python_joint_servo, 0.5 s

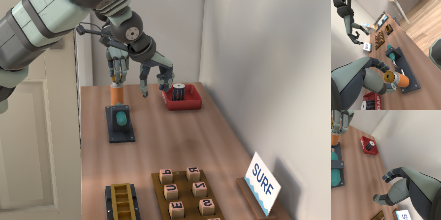R joints 150 43 41 131 48 5 -21, 456 -187 993, 0 0 -100, 98 18 0, 45, tips 13 10 104, 20 68 105, 5 68 105, -9 33 56. L joints 134 16 21 99 -14 -38 -81, 475 67 937, -1 0 -100, 6 100 0, 40, tips 13 -14 104, 20 -67 105, 6 -67 105, -8 -34 52. Torso joints 687. Base. Camera -70 -1038 1415, 50 75 -43, 84 -54 3
right.servo_j([2.618, 0.753, 0.719, 2.284, 0.843, 0.094, -0.359])
right.gripper.move(0.045)
right.move_thumb(0.013, 0.010, 0.104)
right.move_index(0.020, 0.068, 0.105)
right.move_middle(0.005, 0.068, 0.105)
right.move_ring(-0.009, 0.033, 0.056)
left.servo_j([2.331, 0.274, 0.363, 1.729, -0.249, -0.655, -1.410])
left.gripper.move(0.040)
left.move_thumb(0.013, -0.014, 0.104)
left.move_index(0.020, -0.067, 0.105)
left.move_middle(0.006, -0.067, 0.105)
left.move_ring(-0.008, -0.034, 0.052)
torso.move(0.687)
base.move(0.000, 0.000, 0.000)

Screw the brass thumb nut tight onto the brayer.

right.servo_j([2.617, 0.753, 0.719, 2.281, 0.842, 0.094, -0.361])
right.move_index(0.020, 0.067, 0.105)
right.move_middle(0.005, 0.067, 0.105)
right.move_ring(-0.009, 0.033, 0.055)
left.servo_j([2.527, 0.176, 0.467, 2.127, 0.189, 0.134, -0.387])
left.gripper.move(0.041)
left.move_thumb(0.012, -0.013, 0.104)
left.move_index(0.020, -0.066, 0.105)
left.move_middle(0.006, -0.066, 0.105)
left.move_ring(-0.008, -0.034, 0.055)
